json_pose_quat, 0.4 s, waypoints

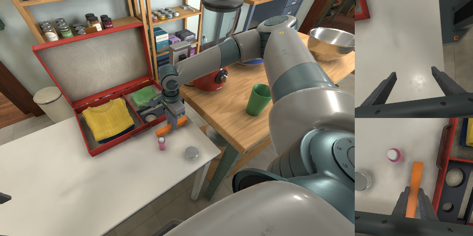R 513 -273 40, 0 0 -100, 100 1 0, 25. L 425 294 142, 0 0 -100, -100 -1 0, 100. Base. Camera 120 -43 624, 54 -36 -76, -55 -83 0
{"right": {"position": [0.513, -0.273, 0.040], "rotation": [0.001, -0.702, -0.712, -0.001], "gripper": 0.025}, "left": {"position": [0.425, 0.294, 0.142], "rotation": [0.001, -0.710, 0.705, 0.001], "gripper": 0.100}, "base": [0.000, 0.000, 0.000]}

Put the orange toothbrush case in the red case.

{"right": {"position": [0.522, -0.272, 0.071], "gripper": 0.019}}
